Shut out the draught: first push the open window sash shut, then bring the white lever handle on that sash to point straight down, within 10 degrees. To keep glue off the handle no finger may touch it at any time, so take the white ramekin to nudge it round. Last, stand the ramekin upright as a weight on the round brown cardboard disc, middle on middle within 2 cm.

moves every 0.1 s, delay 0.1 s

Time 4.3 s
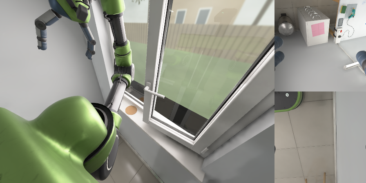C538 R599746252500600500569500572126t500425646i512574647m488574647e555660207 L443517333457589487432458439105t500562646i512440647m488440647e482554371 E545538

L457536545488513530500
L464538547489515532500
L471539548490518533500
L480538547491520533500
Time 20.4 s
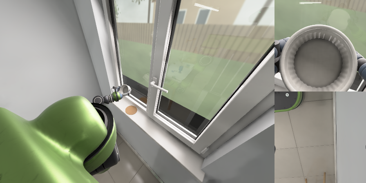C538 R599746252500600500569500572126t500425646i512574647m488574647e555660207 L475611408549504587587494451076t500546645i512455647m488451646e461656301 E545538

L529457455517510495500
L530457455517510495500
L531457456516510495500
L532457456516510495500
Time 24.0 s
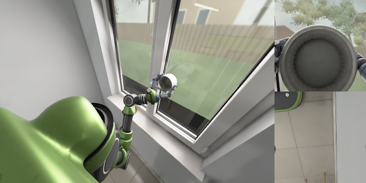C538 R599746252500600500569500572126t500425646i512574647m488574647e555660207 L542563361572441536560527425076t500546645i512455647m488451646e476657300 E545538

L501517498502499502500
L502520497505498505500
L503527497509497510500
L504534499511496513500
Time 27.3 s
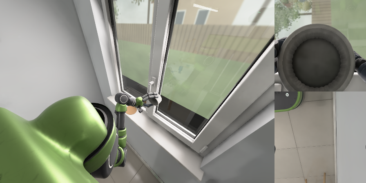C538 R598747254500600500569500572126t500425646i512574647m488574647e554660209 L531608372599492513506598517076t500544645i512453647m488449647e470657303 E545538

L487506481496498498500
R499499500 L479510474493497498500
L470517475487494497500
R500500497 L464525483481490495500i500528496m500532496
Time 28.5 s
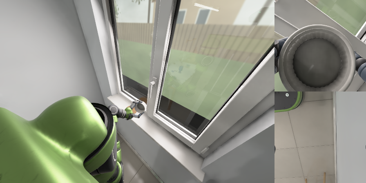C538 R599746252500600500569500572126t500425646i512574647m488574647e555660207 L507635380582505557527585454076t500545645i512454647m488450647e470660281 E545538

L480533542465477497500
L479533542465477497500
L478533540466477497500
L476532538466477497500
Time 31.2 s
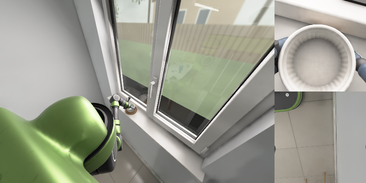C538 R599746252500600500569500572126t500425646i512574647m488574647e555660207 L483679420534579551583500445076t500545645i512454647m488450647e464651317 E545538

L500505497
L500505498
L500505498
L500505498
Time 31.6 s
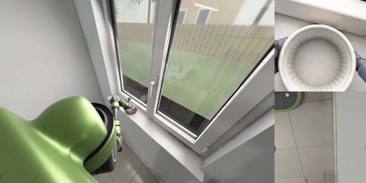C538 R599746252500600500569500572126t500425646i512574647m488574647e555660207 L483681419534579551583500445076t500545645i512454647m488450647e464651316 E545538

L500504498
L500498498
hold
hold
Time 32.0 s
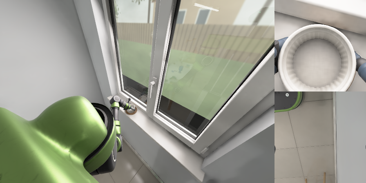C538 R599746253500600500569500572126t500425646i512574647m488574647e555660207 L483682419534579551583500445076t500545645i512454647m488450647e464651316 E545538

hold
hold
hold
Lt500471494i500524497m500528497
Lt500488499i500510500m500512500
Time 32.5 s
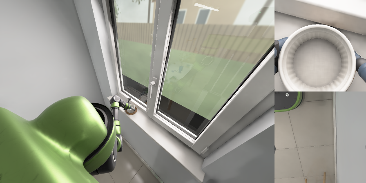C538 R599746252500600500569500572126t500425646i512574647m488574647e555660207 L483681419534579551583500445076t500545645i512454647m488450647e464651316 E545538

L500499499t500501500i500499500m500499500
Lt500502500i500498500m500498500
Lt500502500i500497500m500497500
Lt500503500i500496500m500496500
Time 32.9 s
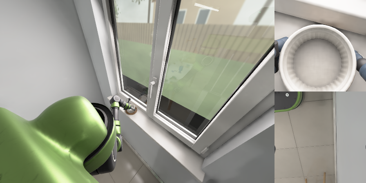C538 R599746252500600500569500572126t500425646i512574647m488574647e555660207 L483681419534579551583500445081t500548645i512452647m488447647e464651316 E545538

Lt500513500i500490500m500490500
L500499498i500492500m500492500
Lt500508501m500497500
Lt500502500i500498499m500503499
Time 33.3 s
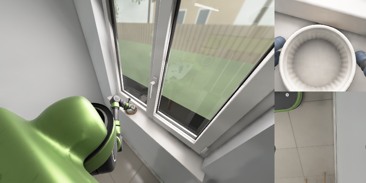C538 R599746252500600500569500572126t500425646i512574647m488574647e555660207 L483681419534579551583500445101t500559645i512443647m488439647e464651316 E545538

Lt500503500i500496499m500500499
L500495498m500498500
L499489497501500499500t500502500i500497500
L495479494503500497500
L490470490505500495500t500502500i500498500m500499500
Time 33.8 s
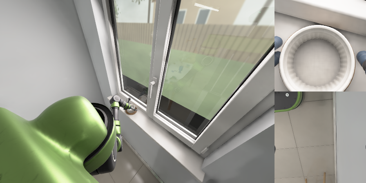C538 R599746252500600500569500572126t500425646i512574647m488574647e555660207 L483680419534579551583500445106t500562645i512440646m488439646e464651316 E545538

L481463481508500492500t500506500i500494500m500494500
L472461471510500490500
L465463463511500488500m500496500
L463466460512500488500
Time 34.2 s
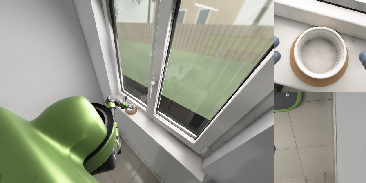C538 R599746252500600500569500572126t500425646i512574647m488574647e555660207 L478669414540572557584497445116t500567645i512434647m488434647e462653311 E545538

L469473466510500490500
L478481475508500493500
L488489486
L494495493502500498500
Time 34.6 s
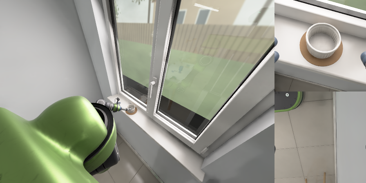C538 R599746253500600500569500572126t500425646i512574647m488574647e556660207 L468659403548559565583494445118t500568645i512433647m488433647e460656302 E545538

hold
L499499498
hold
hold
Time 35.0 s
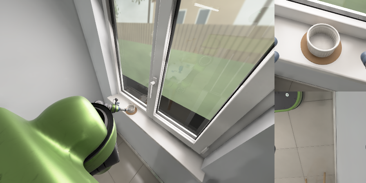C538 R599746253500600500569500572126t500425646i512574647m488574647e555660207 L466658401549557566583494445118t500568645i512433647m488433647e459656301 E545538

hold
hold
hold
hold
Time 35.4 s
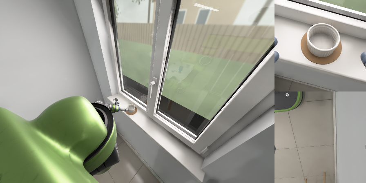C538 R599746253500600500569500572126t500425646i512574647m488574647e556660207 L466658401549557566583494445118t500568645i512433647m488433647e459656301 E545538

hold
hold
hold
hold
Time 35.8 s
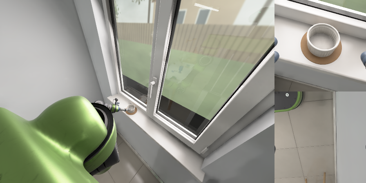C538 R599746253500600500569500572126t500425646i512574647m488574647e556660207 L466658401549557566583494445118t500568645i512433647m488433647e459656301 E545538

done
